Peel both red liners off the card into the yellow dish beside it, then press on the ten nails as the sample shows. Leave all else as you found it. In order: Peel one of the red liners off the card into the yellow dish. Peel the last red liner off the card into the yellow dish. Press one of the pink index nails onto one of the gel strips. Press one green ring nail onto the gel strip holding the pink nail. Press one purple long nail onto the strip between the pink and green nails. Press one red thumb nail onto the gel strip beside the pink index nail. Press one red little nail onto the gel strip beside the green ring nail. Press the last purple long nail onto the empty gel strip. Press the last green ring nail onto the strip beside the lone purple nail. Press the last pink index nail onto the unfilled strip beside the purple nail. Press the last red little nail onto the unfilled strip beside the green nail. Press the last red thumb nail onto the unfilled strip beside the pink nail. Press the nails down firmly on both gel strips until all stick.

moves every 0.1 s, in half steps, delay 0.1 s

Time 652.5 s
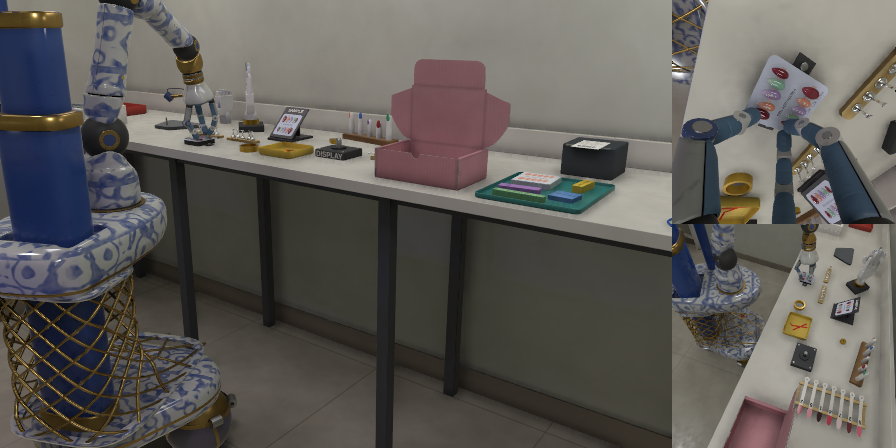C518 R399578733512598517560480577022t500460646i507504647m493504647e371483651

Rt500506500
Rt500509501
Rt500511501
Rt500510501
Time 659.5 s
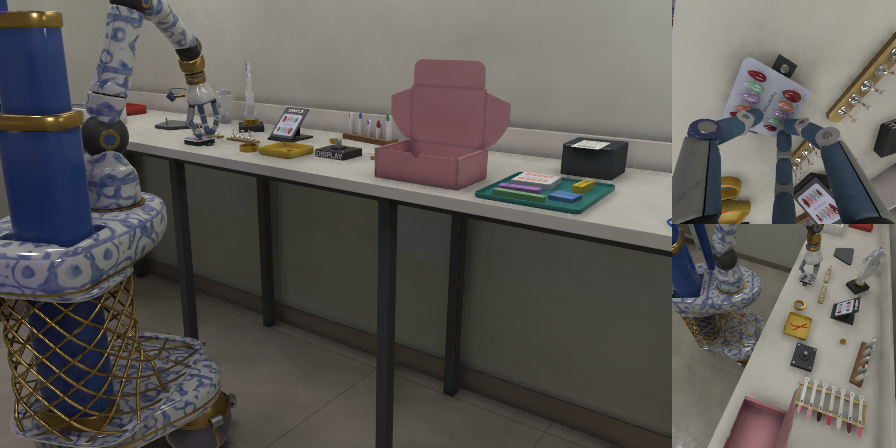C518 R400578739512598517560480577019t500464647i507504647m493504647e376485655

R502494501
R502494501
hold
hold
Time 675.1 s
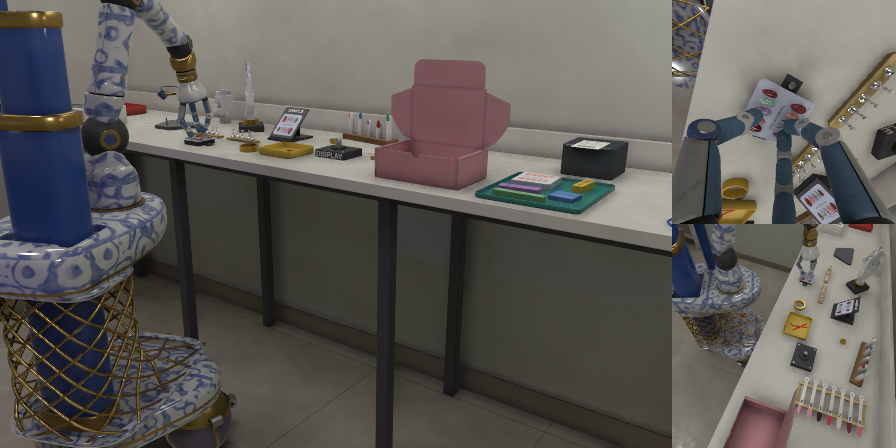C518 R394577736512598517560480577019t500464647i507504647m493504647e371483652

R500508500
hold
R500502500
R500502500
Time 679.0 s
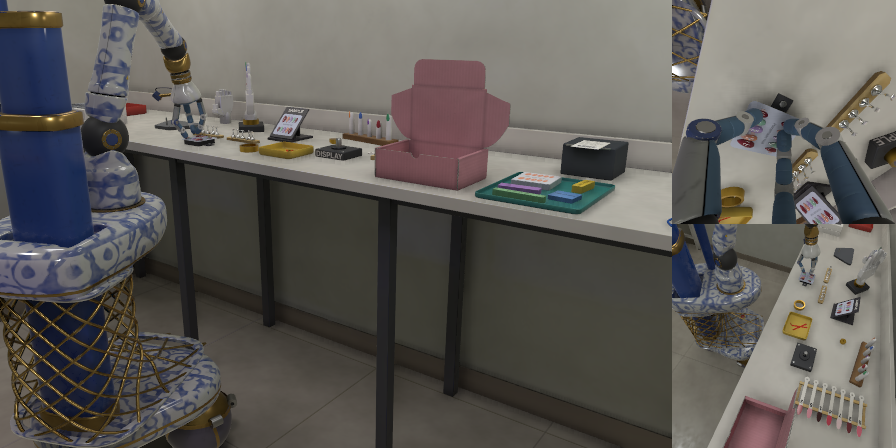C518 R388578740512598516560480577019t500464646i507504647m493504647e373484656

Rt500502500
Rt500502500
Rt500502500
Rt500501500
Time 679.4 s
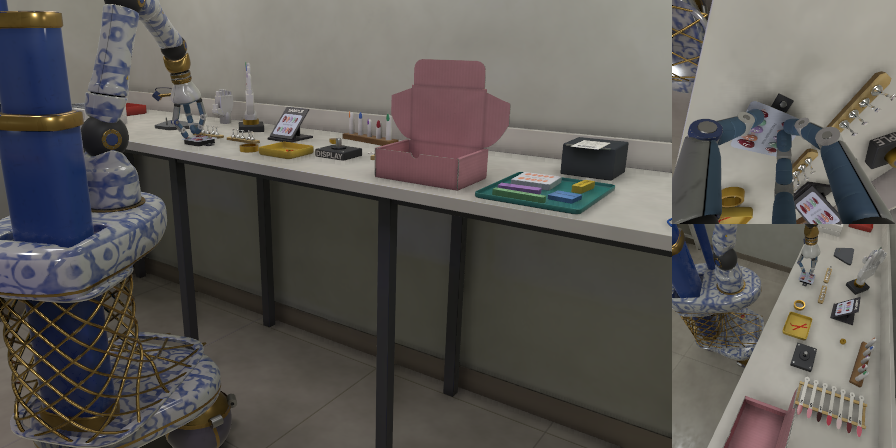C518 R388578740512598516560480577018t500466646i507504647m493504647e373484656

R500502500t500499500
Rt500497500
Rt500496500
Rt500494501
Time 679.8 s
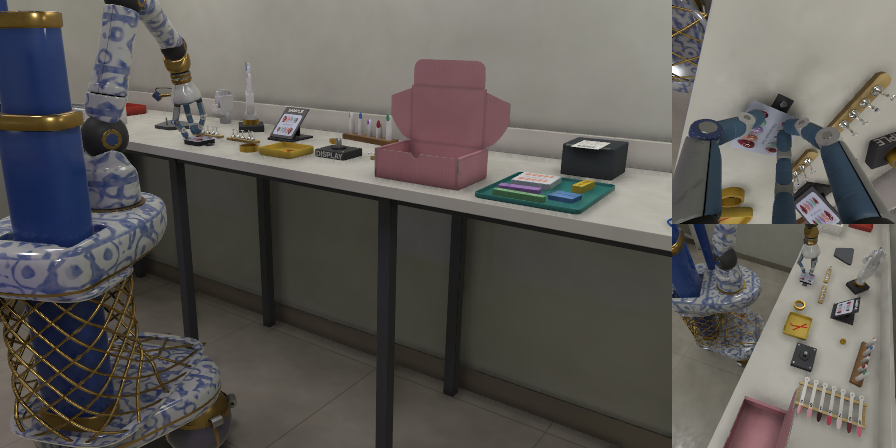C518 R388578740512598516560480577018t500466646i507504647m493504647e373484656

hold
hold
Rt500499501
Rt500503500
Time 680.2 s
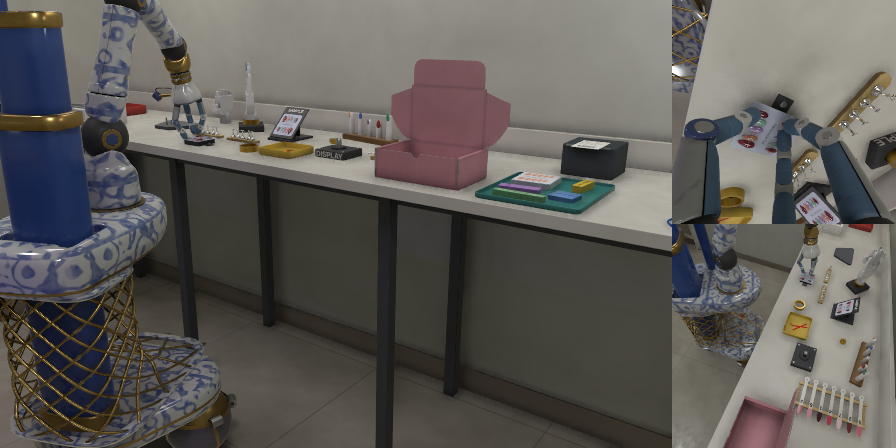C518 R388578740512598516560480577021t500461647i507504647m493504647e373484656

Rt500507500
Rt500509499
R502498501t500511498
R502496501t500504499
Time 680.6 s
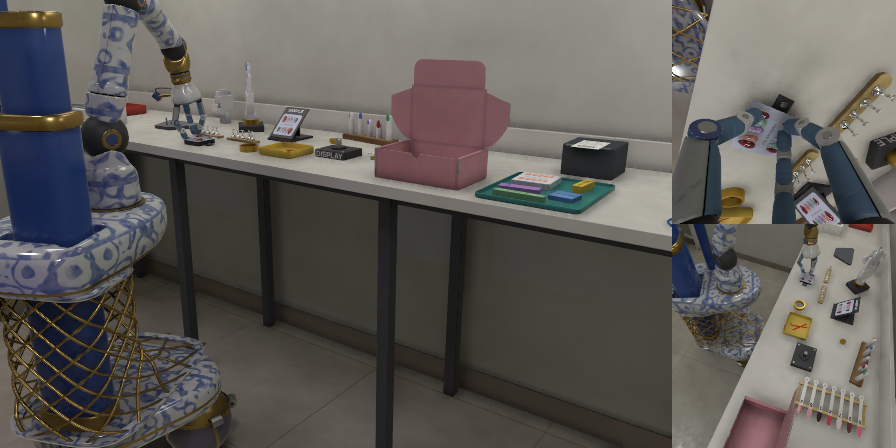C518 R388578740512598516560480577017t500468647i507504647m493504647e373484656

R500492500t500496500
R500490500t500493501
R500492500
hold
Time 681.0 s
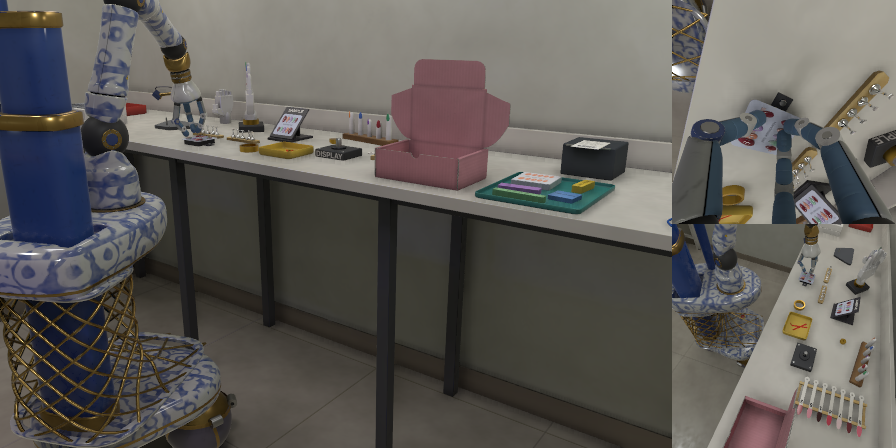C518 R388577740512598516560480577018t500466646i507504647m493504647e372484655

hold
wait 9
R504500505
R506502510
R506504510
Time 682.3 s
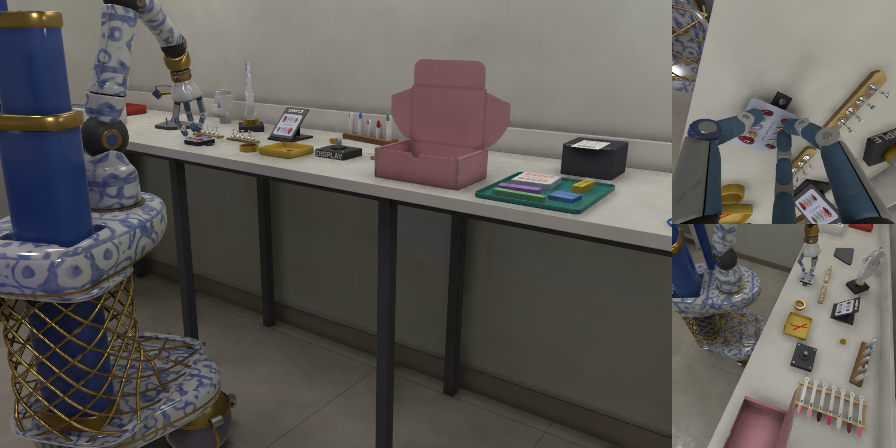C518 R389577741512598517560480577019t500465647i507504647m493504647e373484656

R504506505
R504506502
R502504501
R500504500
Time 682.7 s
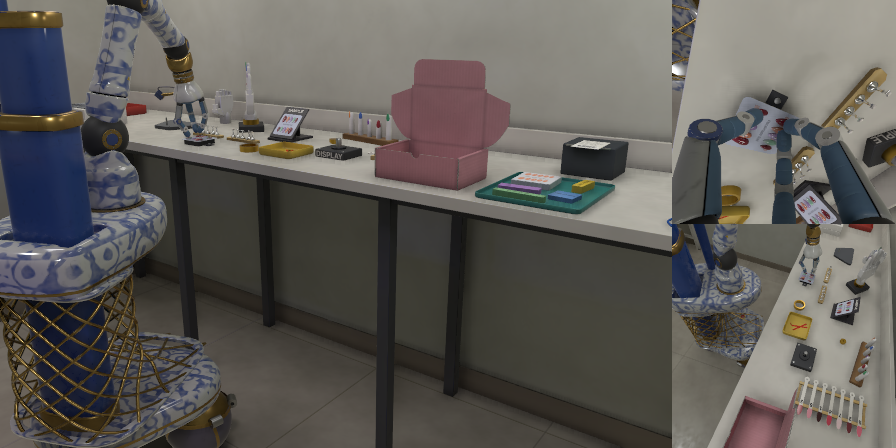C518 R390578742512598516560480577019t500465647i507504647m493504647e374485657

hold
R500502500
Rt500499500
R500502500
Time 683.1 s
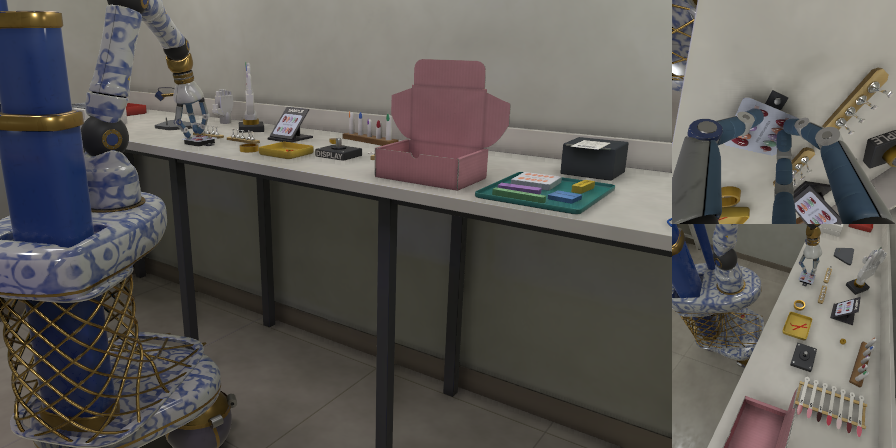C518 R390578742512598516560480577019t500465646i507504647m493504647e374485657

Rt500499499
hold
hold
Rt500499501
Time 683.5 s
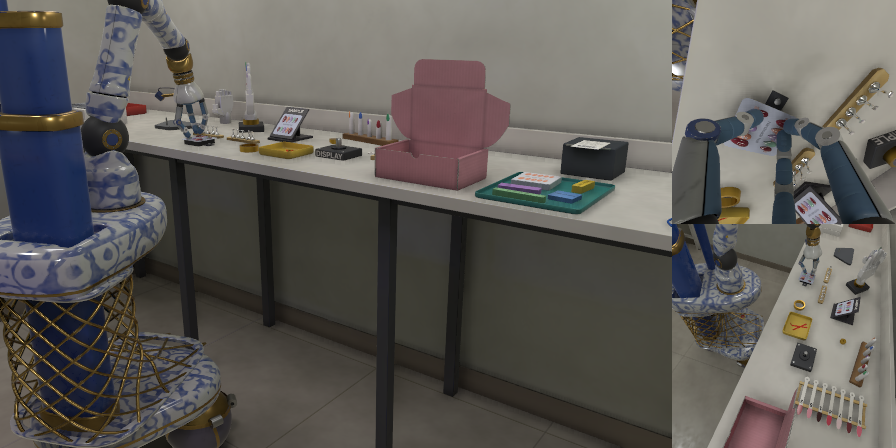C518 R390578742512598516560480577019t500465645i507504647m493504647e374485657

Rt500499502
hold
Rt500499502
hold
R499496502
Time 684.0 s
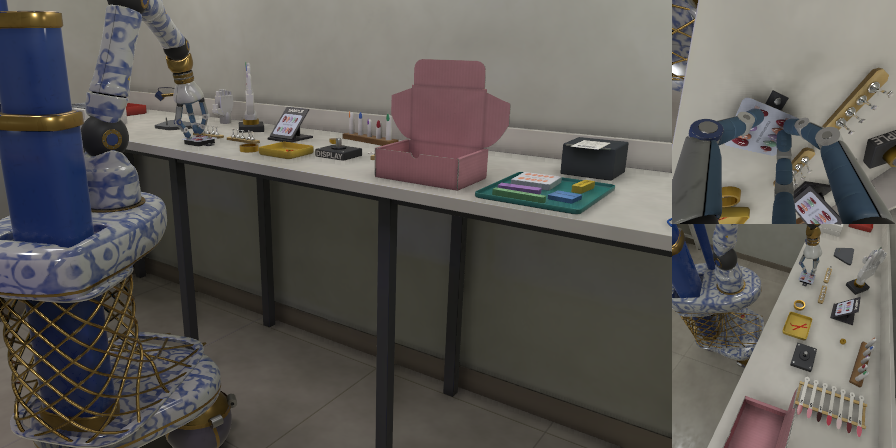C518 R390578742511598516560480577018t500466647i507504647m493504647e374485657

R500492500t500498500
R495492493t500498499
R491496486t500499499
R494502490
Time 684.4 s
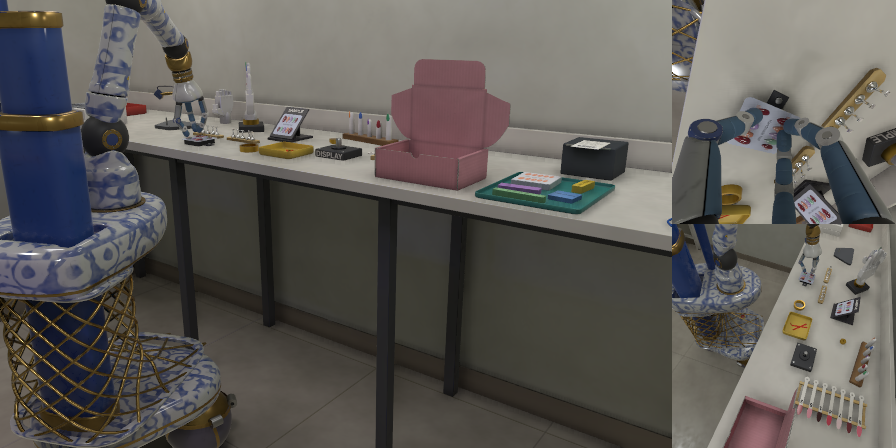C518 R389577741512598517560480577020t500463647i507504647m493504647e373484655

R496508498t500501500
hold
R500504500
hold
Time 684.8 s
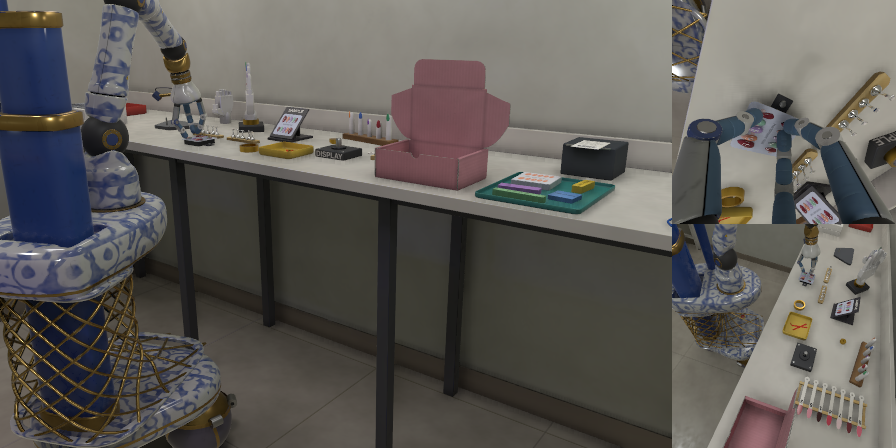C518 R388578740512598517560480577019t500464647i507504647m493504647e373484655

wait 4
R500500500
hold
hold
R507496499
R513492500
R516494499
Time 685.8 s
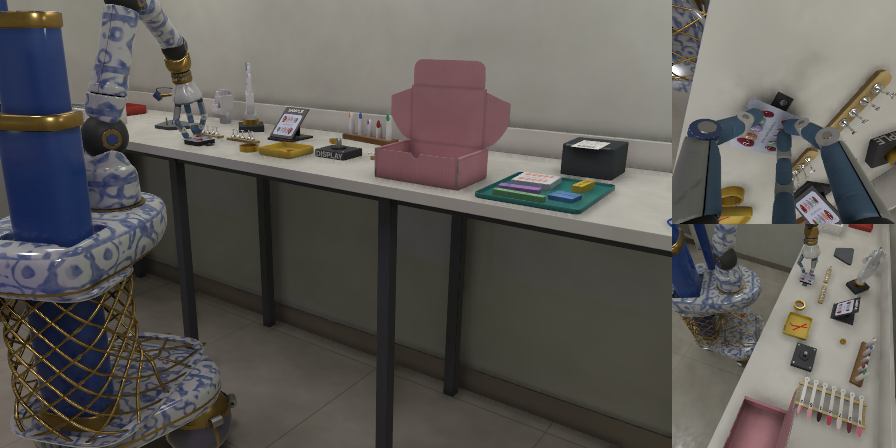C518 R390577740512598516560480577019t500464647i507504647m493504647e373484655

R516500499e513502500
R512502499
R506504501
hold
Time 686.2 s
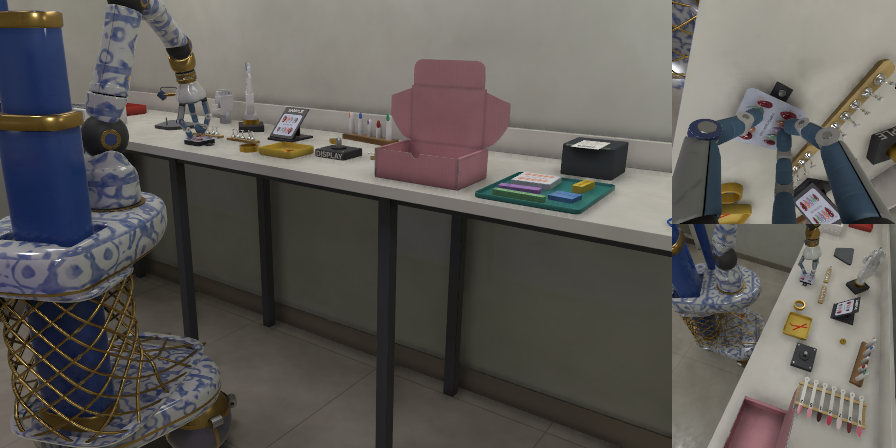C518 R392578740512598516560480577019t500465647i507504647m493504647e375484655

R500504500
hold
R502504501t500500499
hold
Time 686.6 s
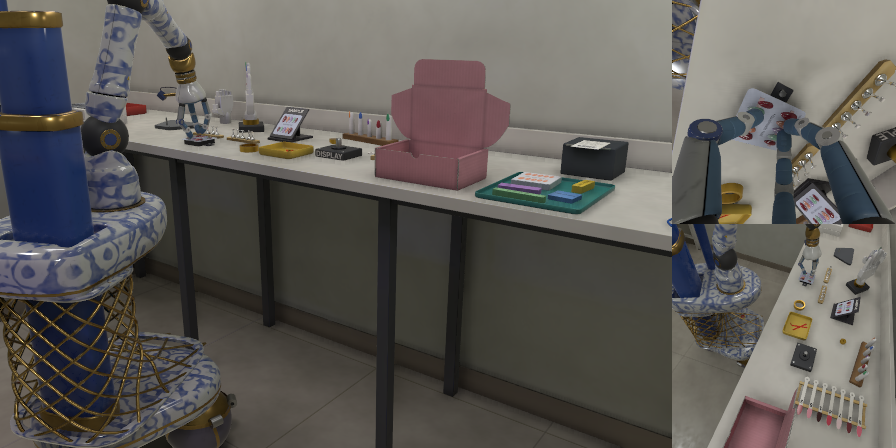C518 R392578740511598516560480577018t500465646i507504647m493504647e375484655

Rt500499500
hold
Rt500499502
hold
Rt500499502
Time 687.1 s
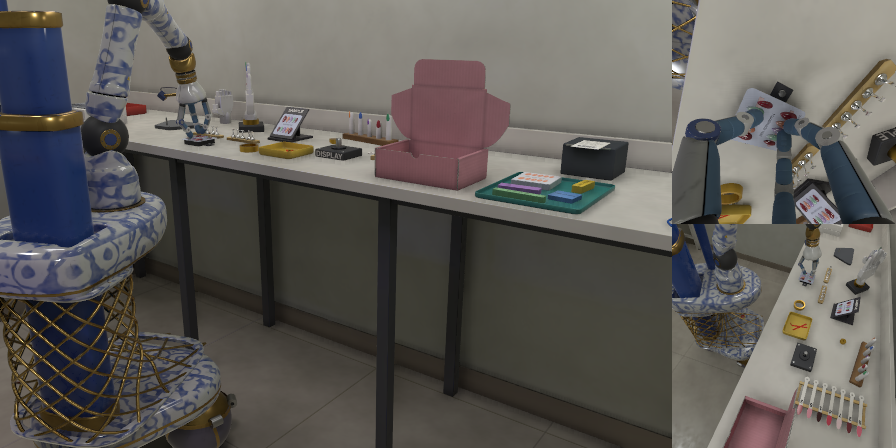C518 R392578740511598516560480577018t500465646i507504647m493504647e375484656

Rt500499502
hold
Rt500498501
R500500500t500497499
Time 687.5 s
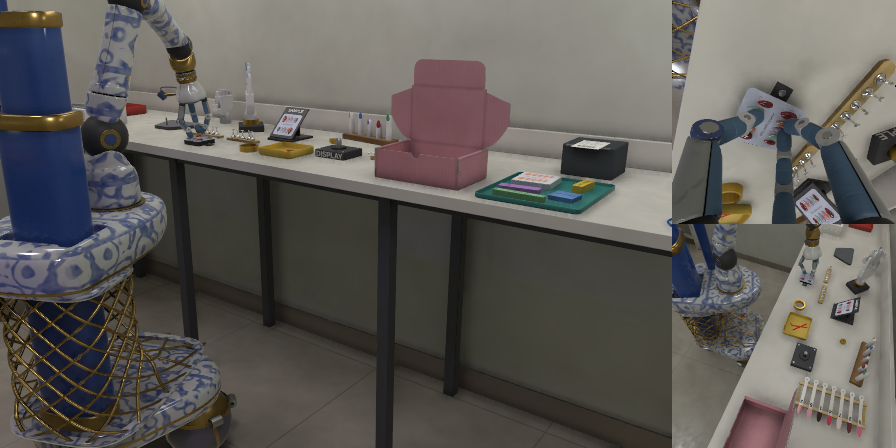C518 R392577740511598516560480577018t500466647i507504647m493504647e375484656

R498496499t500496498
R494494495t500496497
R492496489t500499499
R494502490t500501501
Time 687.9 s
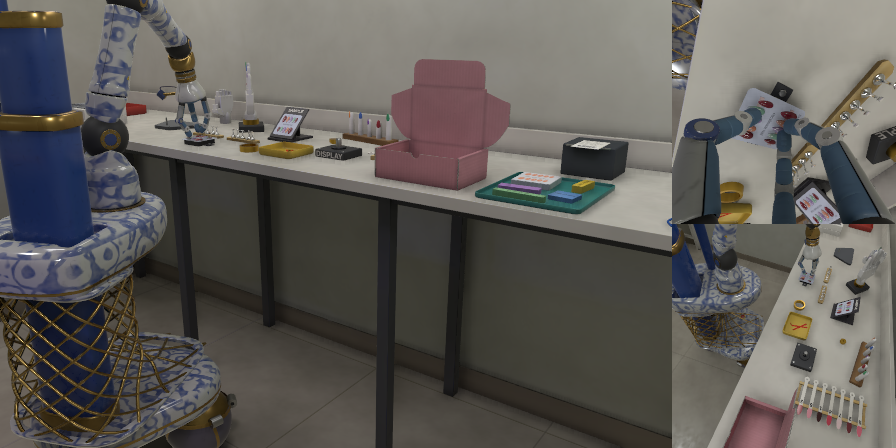C518 R391577739512598516560480577021t500462645i507504647m493504647e373484654

R497508496t500502502
Rt500502501
R500504500
Rt500502500
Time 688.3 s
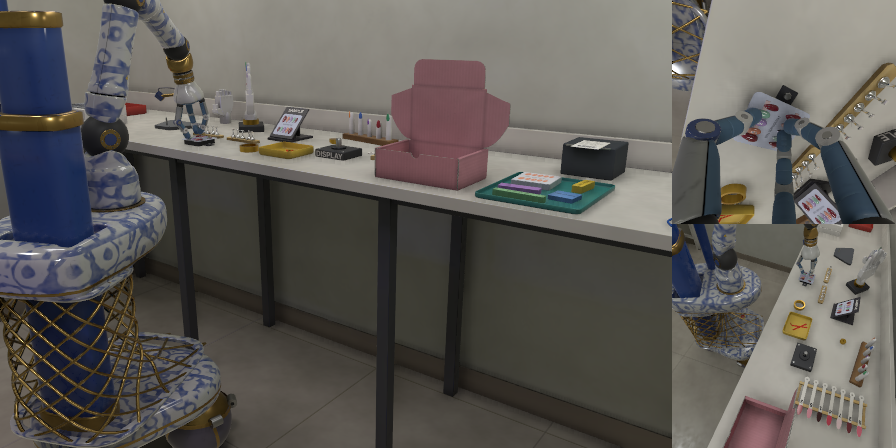C518 R391578738512598517560480577020t500463647i507504647m493504647e373484654

Rt500503500
Rt500504499
R502502501t500505499
hold
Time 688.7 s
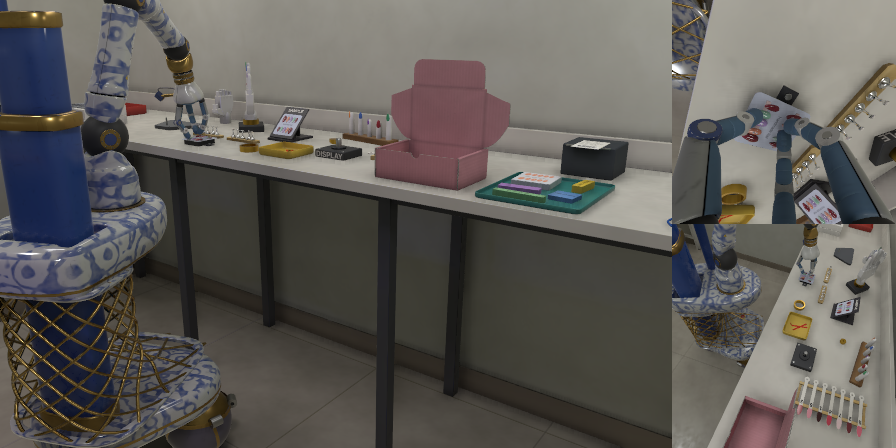C518 R391578738511598516560480577018t500466646i507504647m493504647e373484654

Rt500502500
Rt500498500
Rt500495501
Rt500492501
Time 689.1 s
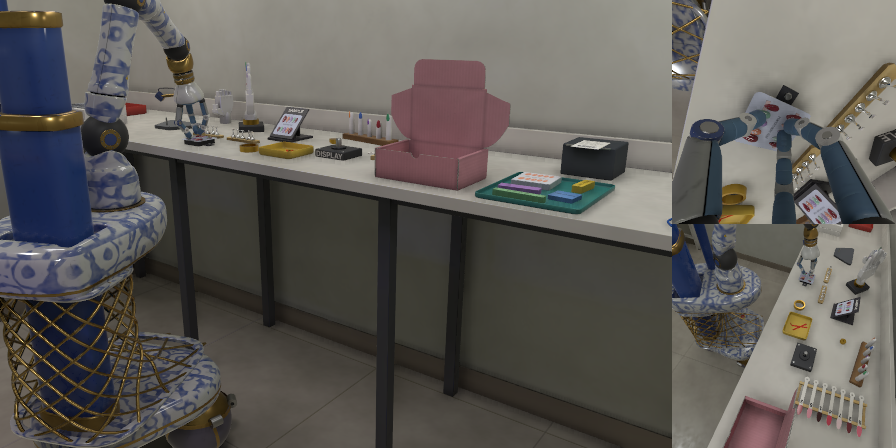C518 R391578738512598516560480577017t500468646i507504647m493504647e373484654

Rt500491502
Rt500491502
hold
R500496500t500501500
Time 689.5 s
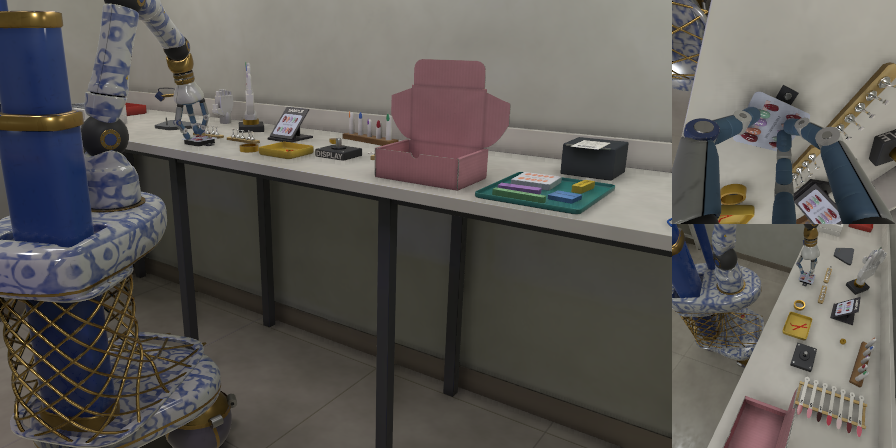C518 R391578739512598516560480577022t500460647i507504647m493504647e373484654

R498492499t500506499
R500492500t500510498
R500492500t500505499
Rt500500501
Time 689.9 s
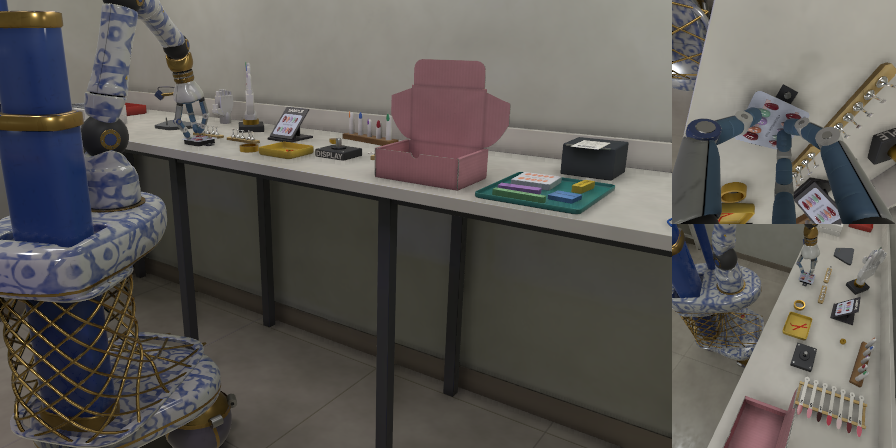C518 R391577738512598517560480577018t500466646i507504647m493504647e373484654

Rt500497501
hold
hold
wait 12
R503500508
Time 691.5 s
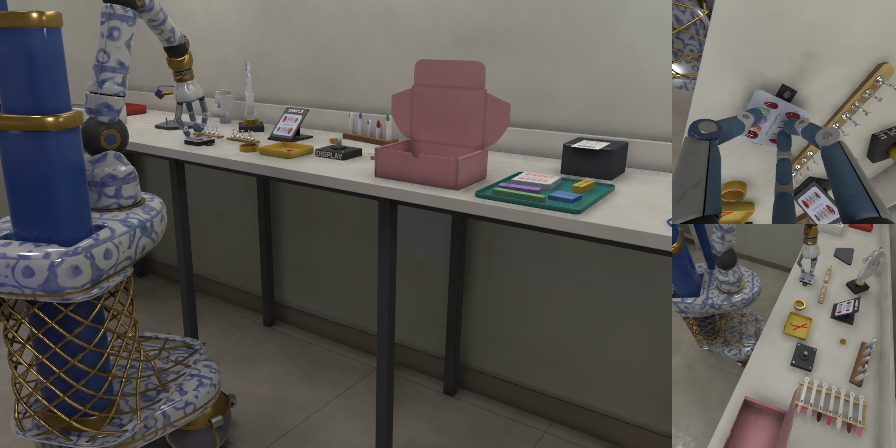C518 R391576738512598517560480577019t500464647i507504647m493504647e372484654

R504500518
R507500526
R508500529
R508504529
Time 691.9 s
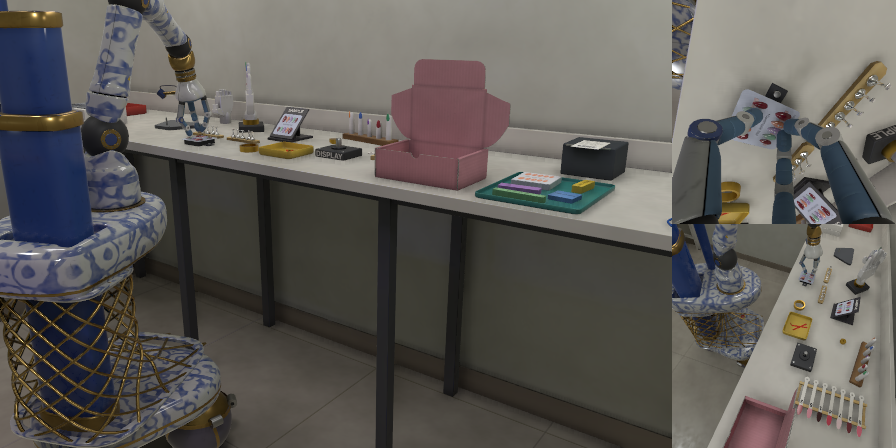C518 R392576743512598516560480577019t500464647i507504647m493504647e376485657

R506506523
R503508513
R501510503
hold
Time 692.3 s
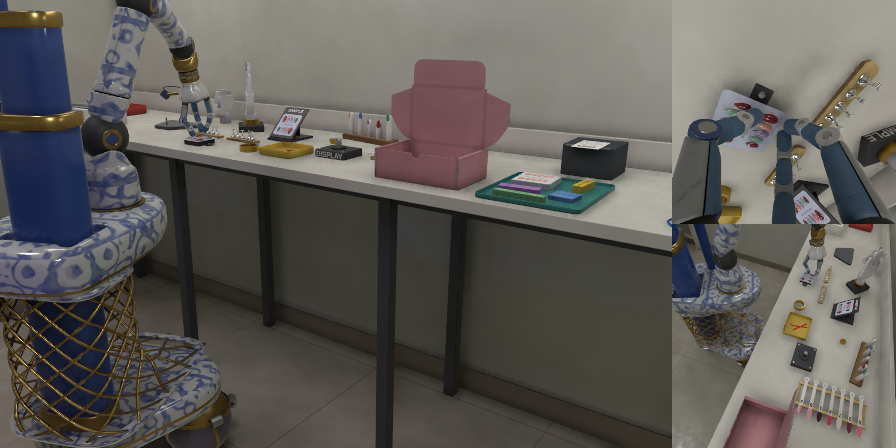C518 R393578746512598516560480577019t500464647i507504647m493504647e379487660

R499502497
Rt500500499
R497500496t500500499
R497500496t500500499
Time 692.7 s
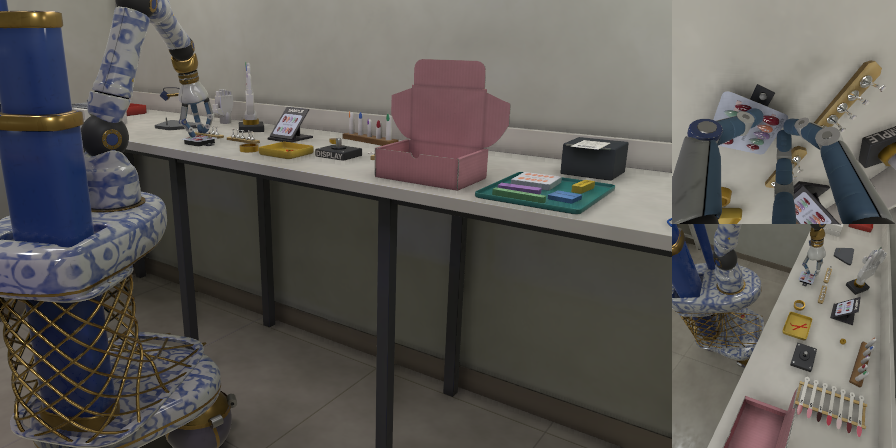C518 R393579746512598516560480577019t500465646i507504647m493504647e378486660

R497500496
R499500497t500500501
R499500497
R499498497t500499501
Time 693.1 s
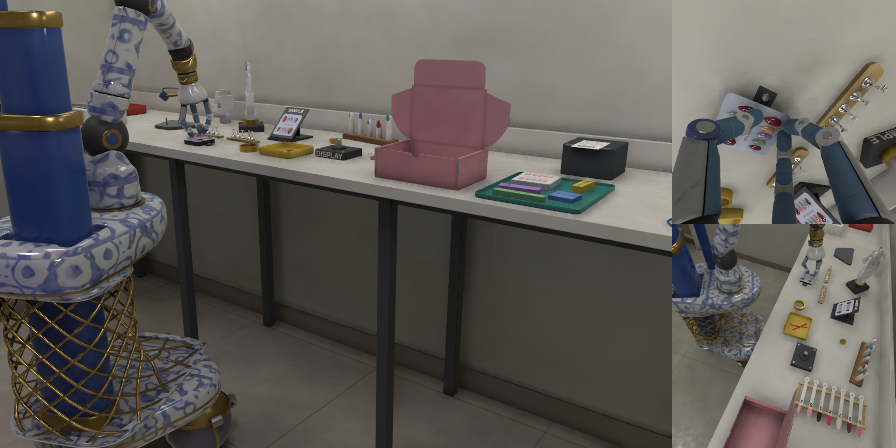C518 R392579745512598517560480577018t500465646i507504647m493504647e378486660

R499500497
hold
hold
hold
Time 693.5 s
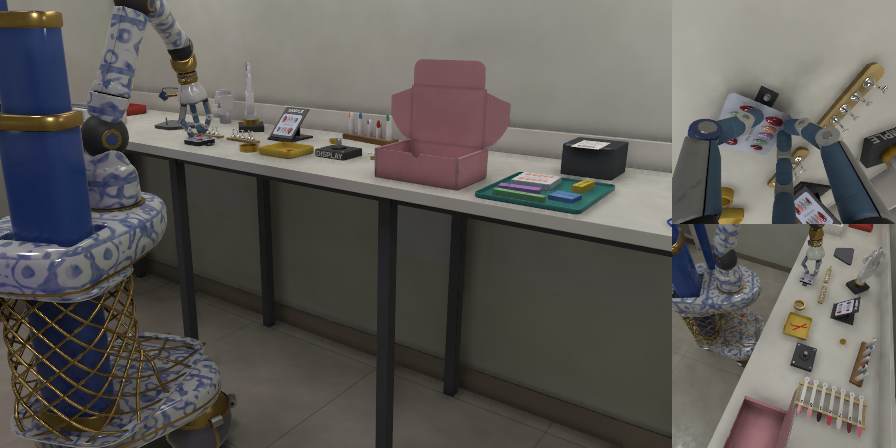C518 R392579745512598516560480577018t500465647i507504647m493504647e378486659

hold
Rt500498500
Rt500498499
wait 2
Rt500500501
hold
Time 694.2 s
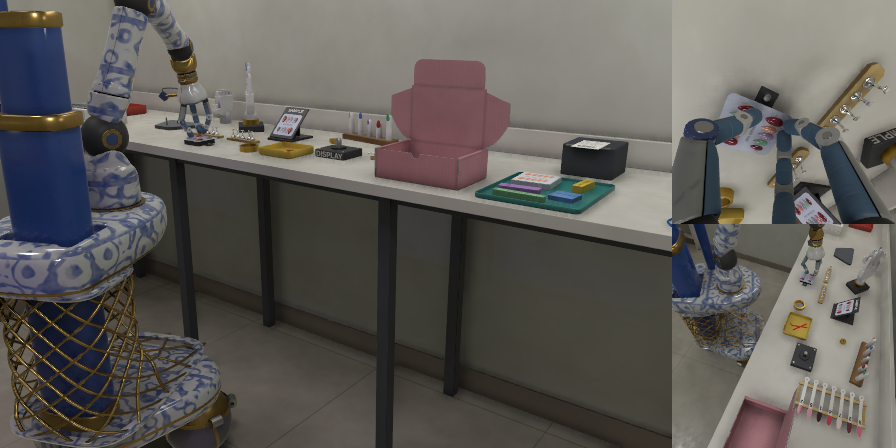C518 R392579745512598516560480577020t500463646i507504647m493504647e378486659

Rt500501501
R499500502t500502501
R500500504t500503501
R499500506t500503500
R498500504
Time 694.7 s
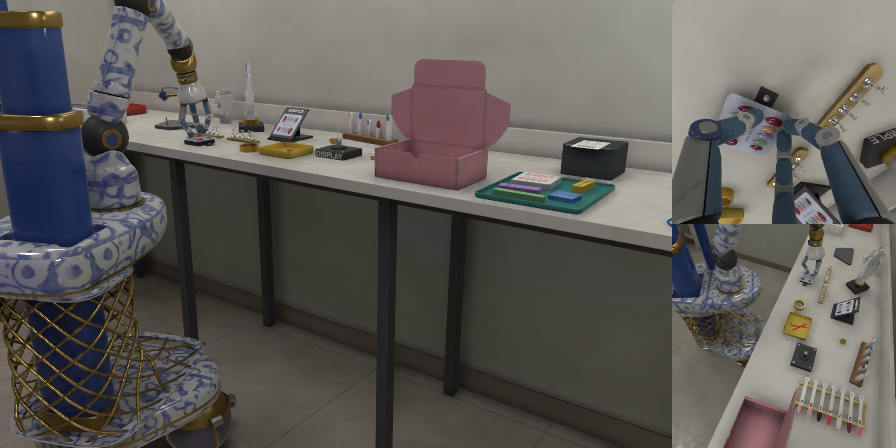C518 R392578746511598516560480577017t500467647i507504647m493504647e378486660

R497500501t500500499
R497500496t500498500
Rt500497500
R499500497
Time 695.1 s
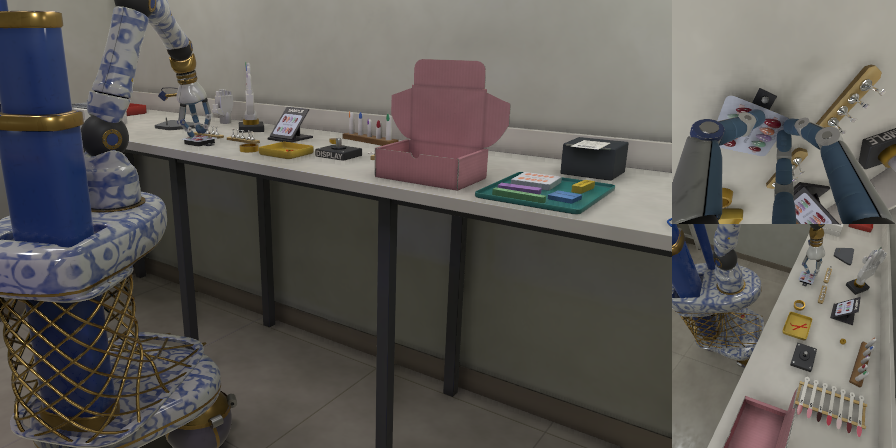C518 R391579745512598516560480577018t500466646i507504647m493504647e378486660

R499500497t500497500
R500500496t500496500
R500500496
hold
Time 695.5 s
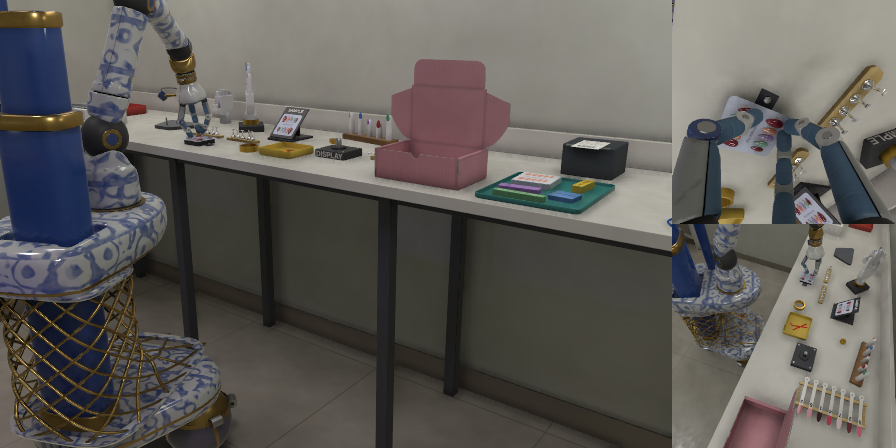C518 R391579745512598517560480577020t500464646i507504647m493504647e377486659

R499500497t500501500
Rt500503500
R500498500t500504500
R503496504t500502500
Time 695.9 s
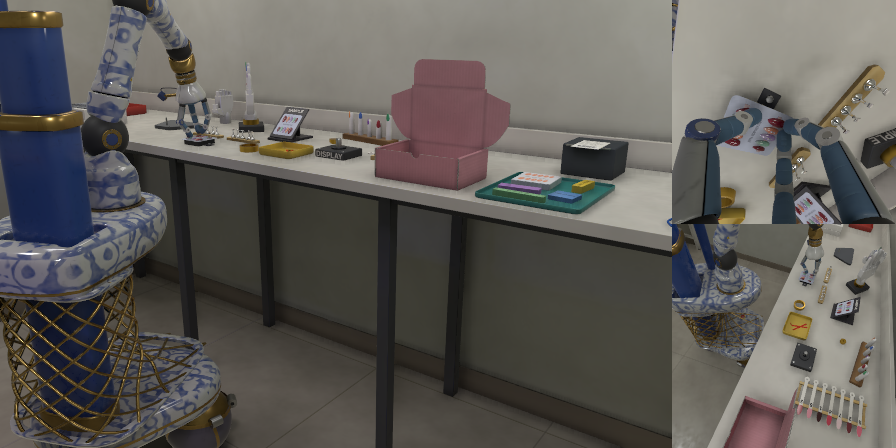C518 R391578744512598517560480577019t500465646i507504647m493504647e377486659

R505492503t500499500
R507490499
R509492496
R510496494
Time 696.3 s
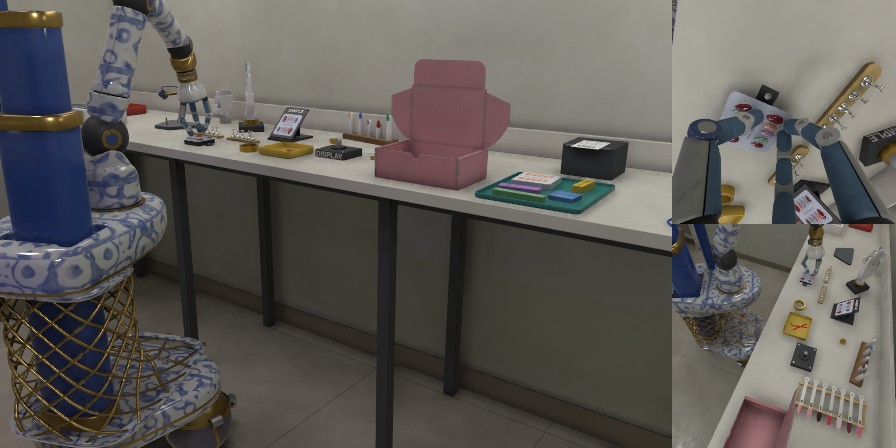C518 R392577744512598516560480577019t500465646i507504647m493504647e377486658

hold
hold
hold
hold
hold
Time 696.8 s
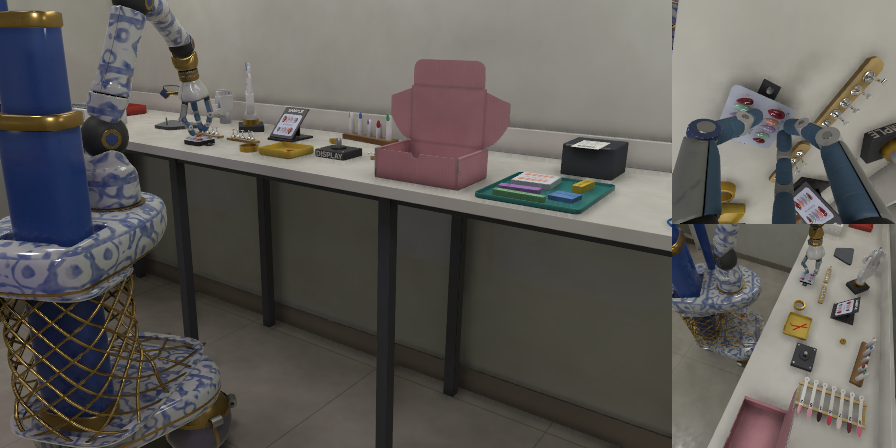C518 R393577744512598517560480577019t500464646i507504647m493504647e377485658

R495500493
R491500486
R486500479
R482502477
R485502481
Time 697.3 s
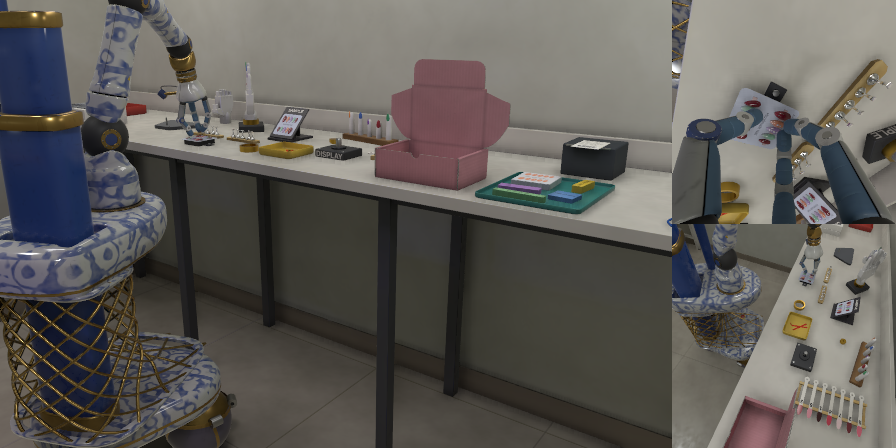C518 R391577741512598517560480577019t500464646i507504647m493504647e373484655

R490504488
R496508495
R498508499
R500506500
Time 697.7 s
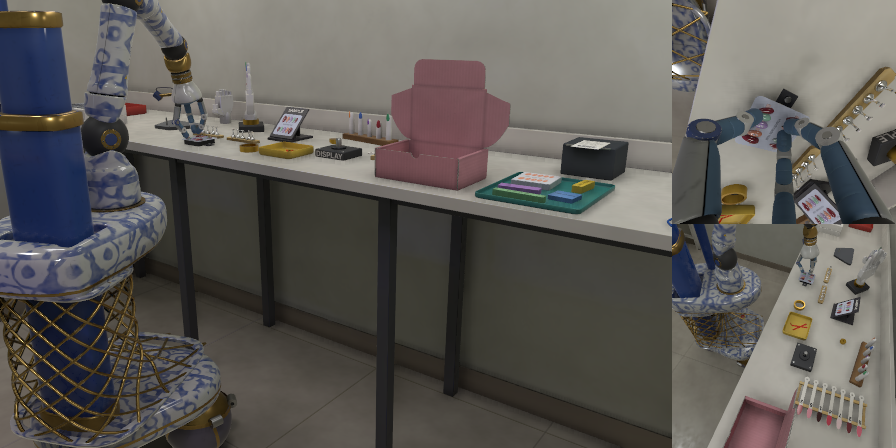C518 R389578738512598517560480577019t500464646i507504647m493504647e372484654

R501502503
hold
R500500504t500500501
R498500504t500501501
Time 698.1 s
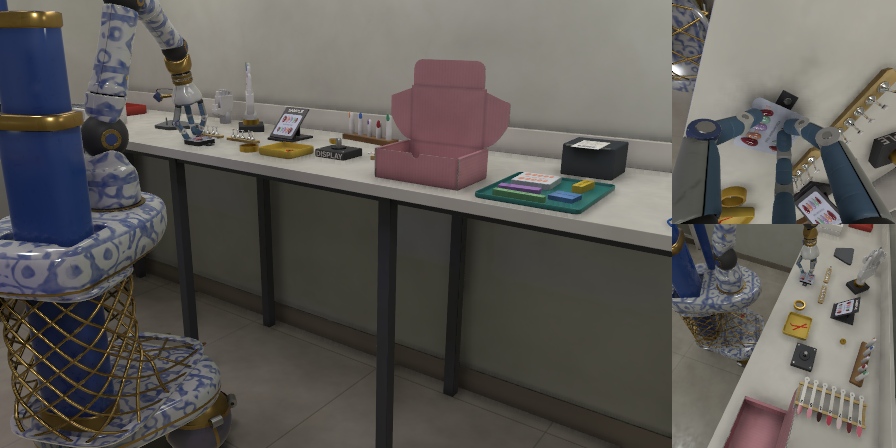C518 R389579739512598516560480577019t500464646i507504647m493504647e373484655

Rt500502501
R499500502t500502500
Rt500501499
hold
